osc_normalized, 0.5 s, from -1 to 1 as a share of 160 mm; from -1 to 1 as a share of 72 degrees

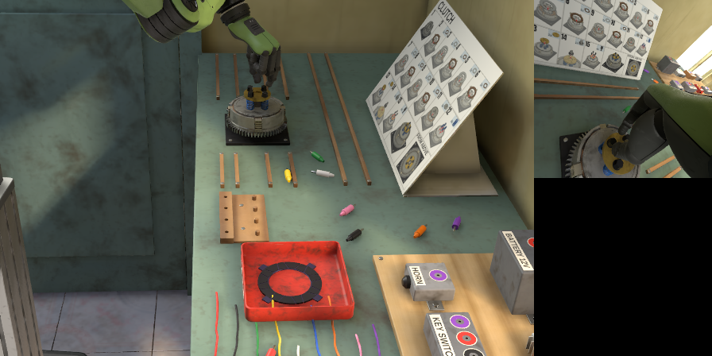R 378 -534 121, 0 -3 -100, -56 -83 3, 5, tips 15 32 124, 16 62 126, 7 44 65, -10 42 58. Base. Camera -1148 -604 814, 85 3 -53, 5 -100 3

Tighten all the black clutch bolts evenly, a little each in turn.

[-0.128, 0.114, 0.008, -0.018, 0.192, 0.771, 0.88, -0.001, -0.007, 0.000, 0.000, 0.000, 0.000, 0.000, -0.001, 0.020, 0.000, -0.008, 0.031, 0.000, 0.000, 0.000]
